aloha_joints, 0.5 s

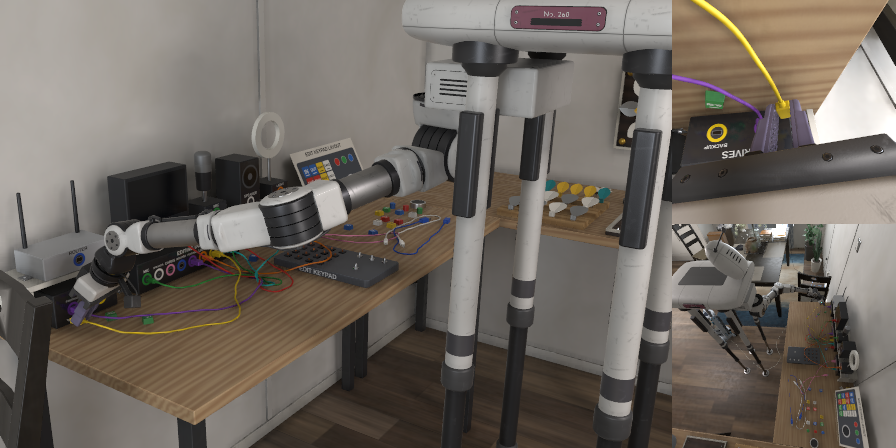R joints -76 80 101 71 -76 -42 -14, 826 423 41, 55 13 -82, -24 97 -1, 16. Torso joints 663. Base. Camera -346 1243 665, 53 -79 -30, -83 -56 1
[-1.334, 1.396, 1.764, 1.238, -1.325, -0.741, -0.251, 0.14, 0.663, 0.000, 0.000, 0.000]

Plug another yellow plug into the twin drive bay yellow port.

[-1.404, 1.491, 1.731, 1.502, -1.386, -0.810, -0.210, 0.00, 0.662, 0.000, 0.000, 0.000]
